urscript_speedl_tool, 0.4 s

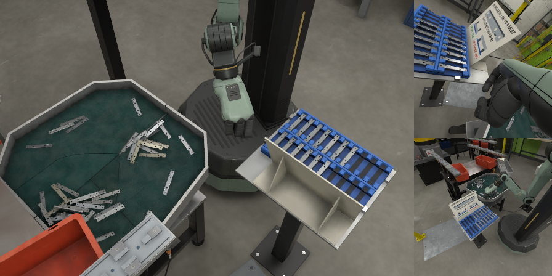R 82 886 662, 1 100 0, 27 0 -96, 5, tips 22 39 129, 24 74 130, 8 52 89, -13 48 80. Base. Camera 1010, -1 81 58, 100 1 0

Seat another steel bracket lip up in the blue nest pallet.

speedl(in_tool([-0.238, -0.025, 0.009, -0.02, 0.01, 0.51]), a=5)
rq_move(244)
set_thumb([0.000, 0.000, 0.000])
set_index([0.000, 0.000, 0.000])
set_middle([0.000, 0.000, 0.000])
set_ring([0.000, 0.000, 0.000])
set_base([0.000, 0.000, 0.000])
